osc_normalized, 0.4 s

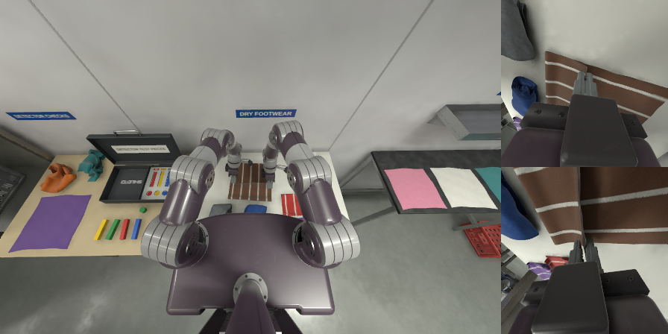R 397 -113 895, -33 -7 -94, 94 -6 -32, 11. L 428 99 893, -34 9 -94, 94 -4 -34, 3. Base. Head 0 60. Camera 11 0 1781, 50 0 -87, 0 -100 0

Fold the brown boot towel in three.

[0.097, -0.001, 0.039, 0.018, -0.079, 0.000, 0.09, 0.049, 0.000, 0.038, -0.026, -0.080, 0.000, 0.01, 0.000, 0.000, 0.000, 0.000, 0.000]
